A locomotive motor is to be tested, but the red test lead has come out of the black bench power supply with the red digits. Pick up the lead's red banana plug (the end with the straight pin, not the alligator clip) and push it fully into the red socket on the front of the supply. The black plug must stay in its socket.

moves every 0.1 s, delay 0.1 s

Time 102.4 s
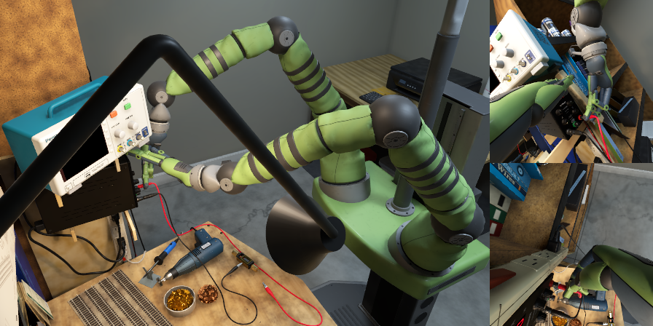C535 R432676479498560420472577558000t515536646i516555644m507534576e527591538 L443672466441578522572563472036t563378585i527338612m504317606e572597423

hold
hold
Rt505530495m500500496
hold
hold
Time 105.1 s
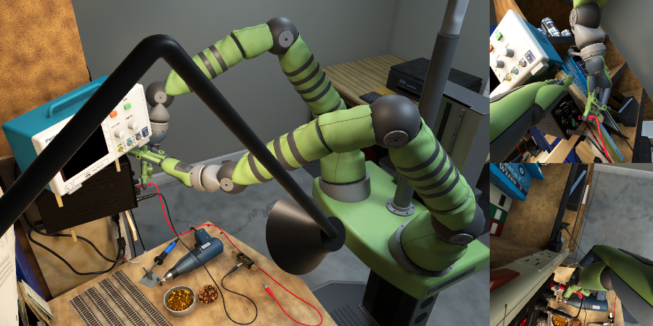C535 R432676479498560420472577558000t517537646i515556644m507534572e527592538 L443672466441578522572563472036t563378585i527338612m504317606e572597423

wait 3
R495498496
R494498496
hold
hold
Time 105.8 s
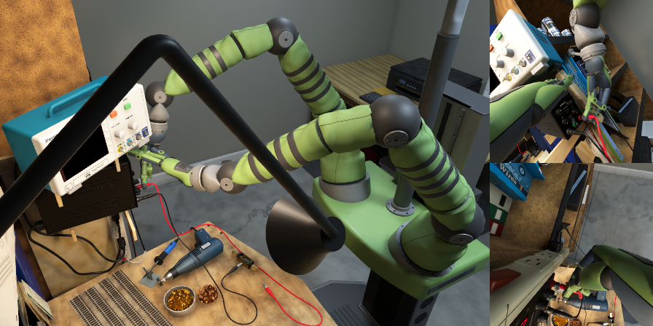C535 R431676479498560420472577558000t517537646i515556644m507534572e527592538 L443672466441578522573563472036t563378585i527338612m504317606e572597423

hold
R495498496 L505522500
L507522500m502538536
R494498495t501531494m500500496 L507522501
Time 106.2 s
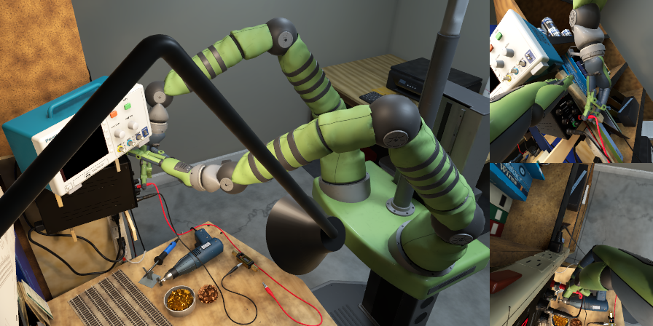C535 R431676478499560420472577558000t517537646i515556644m507534572e526592537 L443672467441578522573563472036t563378585i527338612m504317606e573597423

R494498495
L506522500
hold
hold
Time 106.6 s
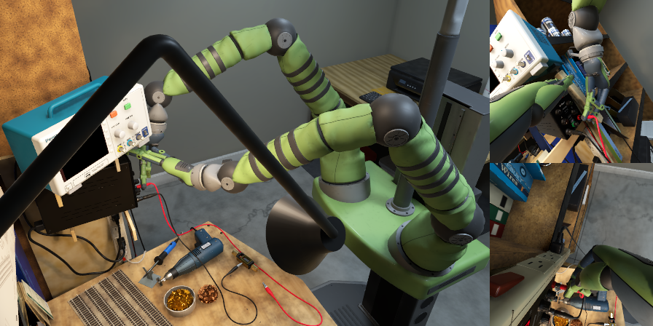C535 R431676478499560420473577558000t514537646i515556644m506534571e526592537 L444672467441578522573563472036t563378585i527338612m503317606e573597424

R497498496 L504523498m504538536
R498499497 L503523498m505538536
R500499499 L502523497
R501499500 L502522498
R501499500 L502522498
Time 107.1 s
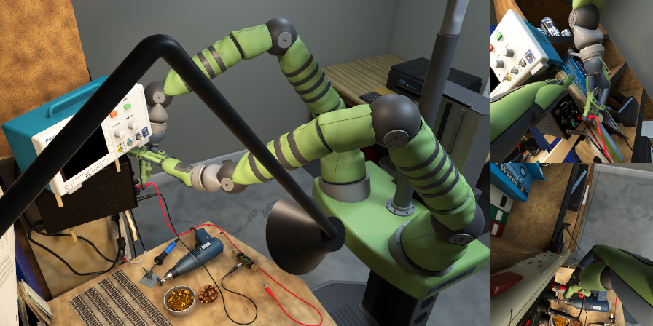C535 R431676479498560420472577558000t514537646i515556644m506534571e527592538 L443672466441578522572563472036t563378585i527338612m505317606e572597423

R502499500
L503522499m501538536
hold
Lm500538536
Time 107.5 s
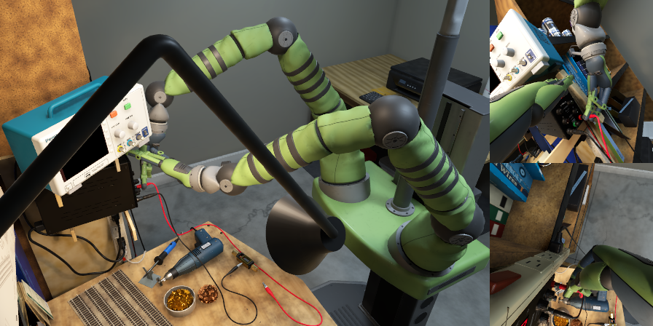C535 R431676479498559420472577557000t515537646i516556644m506534570e527592538 L443672466440577522572564472036t563378585i527338612m505317606e572598423

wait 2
R502500500 Lm500538536
R503500500
hold
Rt501530494m501501497 Lm500538536
hold
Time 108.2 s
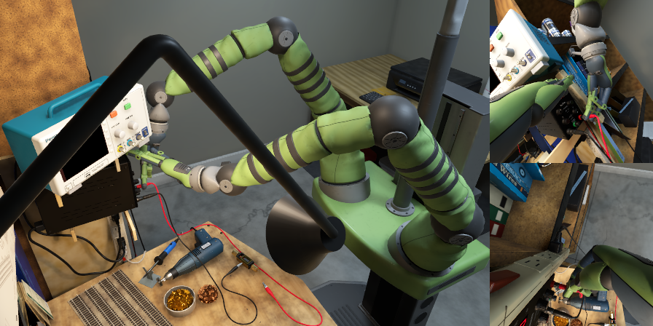C535 R431676479498559420472577557000t516537646i516556644m507534570e527591538 L443672466440577522572564472036t563378585i527338612m504317606e572598423

Lm499538536
hold
R501499500
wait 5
Rt500530494
hold
Rt500528494i503470485m500500498
Rt500513498i501485494m500500499 L502515500499500492500
Rt501500499i499500500m500500501 L500503501500500495500
Rt501499500i500501500 L497493501501500498500
R502500500t500499500i500502500 L496485501501500500500
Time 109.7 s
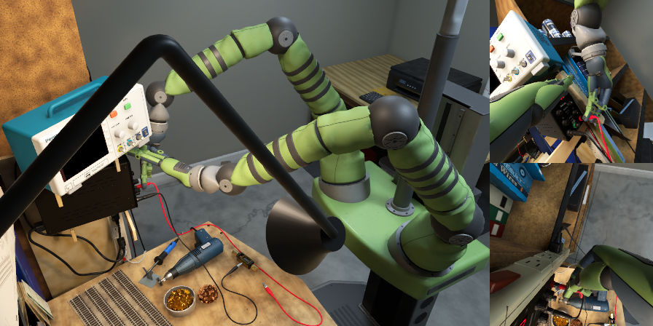C535 R431676479498559420472577557000t516536646i515557645m506534571e527591538 L442670467439576523571565472033t563378585i527338612m503323614e572597423

Rt500498500i501502500 L497488501501500500500m502534527
Rt499497500i500503500 L499495501m502529521
Rt499485500i500507499m500500504
Rt498483500i500504499
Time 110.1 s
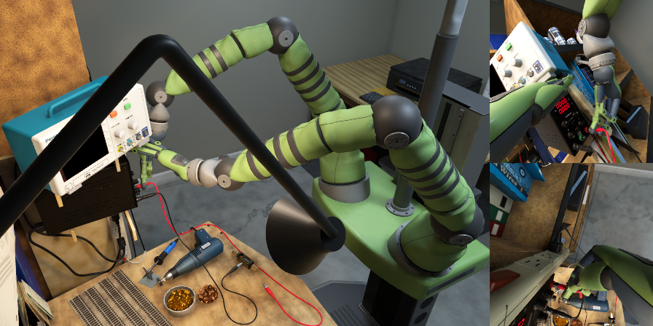C535 R431676479498559420472577557000t517534646i516561645m506534572e528591539 L440664467436573525568569474024t563378585i527338612m504342633e573597422

Rt498483499i500501499m500500504 Lm501518512
Rt498493499i499497500m500500504 Lm501515510
R501498501t499498499m500500504 L503505500m501512509
R501496503m500500504 L504501499m501510507
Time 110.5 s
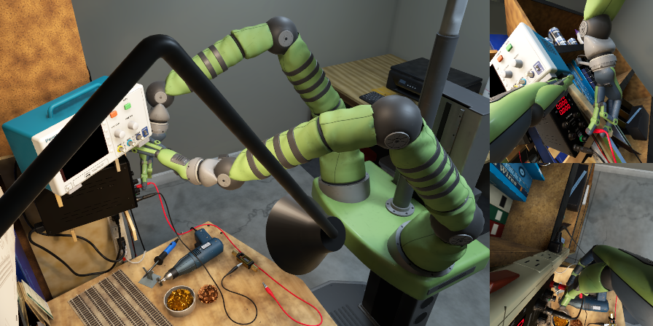C535 R431676479498559420472577557010t517523647i515562644m506532576e528591539 L440664467436573525568569474024t563378585i527338612m504342633e573597422

R502492509i500499500m500501504 L510500497m501507506
R502487516m500501504 L518500494m501505504
R507483525m500501504 L531500490m501503503
R513479532 L542501485m500501501
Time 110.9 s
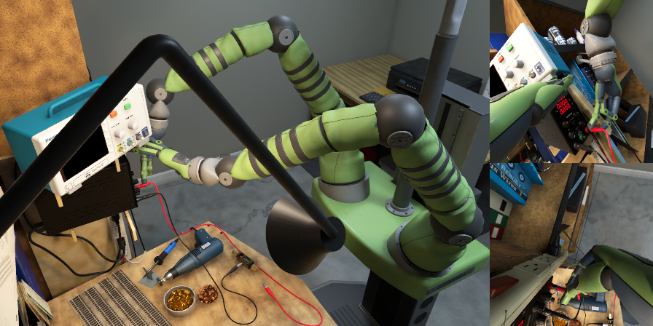C535 R431673483498559420472577557008t517524647i515561644m506533579e530590542 L444664466437574524569567473024t563378585i527338613m505340633e577594421

R520479536m500501503 L551502481m500499499
R525480536t499496498 L555502479m499491492
R526485531 L552503480m499489490
R523490523 L545503483m499489489
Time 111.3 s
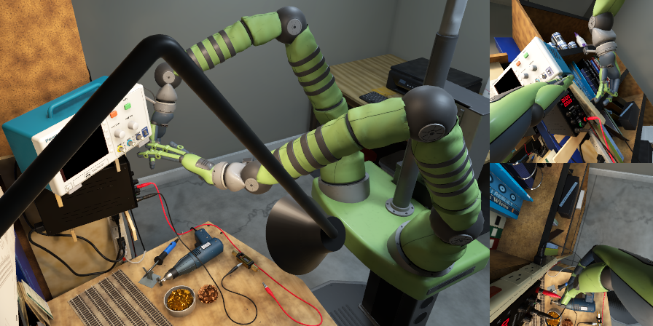C535 R438666496498559419472577557007t517525647i515561644m506533581e539585553 L461665459438575524570566473026t563378585i527338612m505337630e591588415

R516494514 L531503488m500492491
L517501494
hold
hold
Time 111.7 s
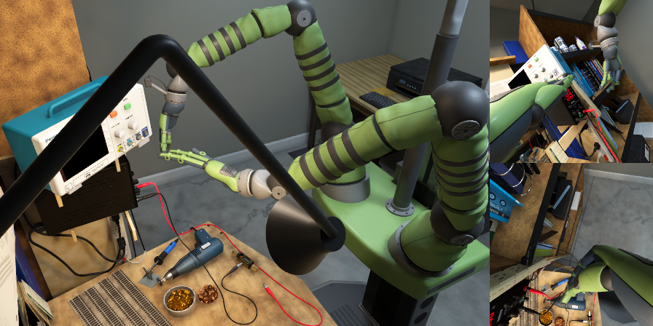C535 R443664500498559419472577557006t517527646i515561644m506533582e542584556 L471666455438575524570566473031t563378585i527338612m504327619e597586413

hold
hold
hold
hold
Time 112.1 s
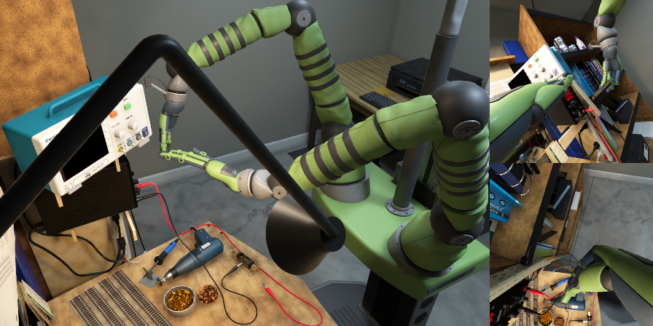C535 R443664500498559420472577557006t517527646i515561644m506533582e542584556 L471666455439575524570566473031t563378585i527338612m504326619e597586413

hold
hold
hold
hold
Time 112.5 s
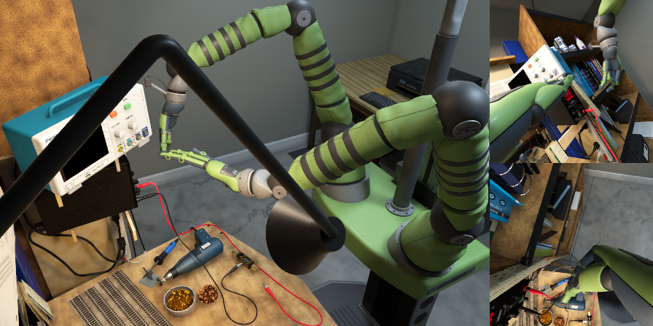C535 R443664500498559420472577557006t517527646i515561644m506533582e542584556 L471666455439575524570566473031t563378585i527338612m504326619e597586413

hold
Rm500500501
hold
hold
Rt498494499
hold
hold
hold
Rt499496499
done
